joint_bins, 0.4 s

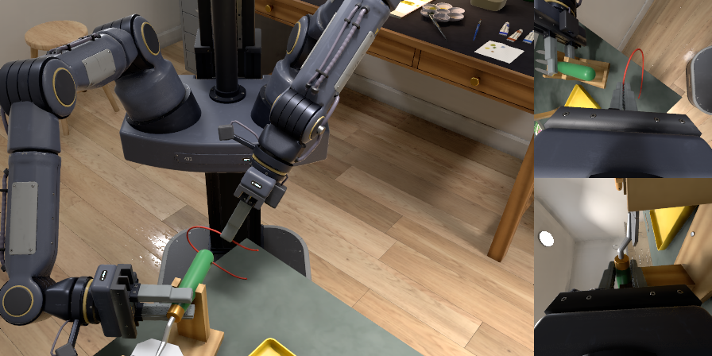R joints 5 73 -9 57 78 87 -42, 626 -33 125, 5 100 0, 0 0 -100, 26. L joints 2 34 18 118 -25 7 -74, 471 25 114, 36 -50 -79, -87 13 -48, 2. Torso joints 502. Base. Camera 1118 72 752, -78 2 -63, 2 100 1

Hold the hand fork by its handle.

128 128 128 128 128 128 128 30 71 145 99 144 182 22 148 0 128 128 128 128
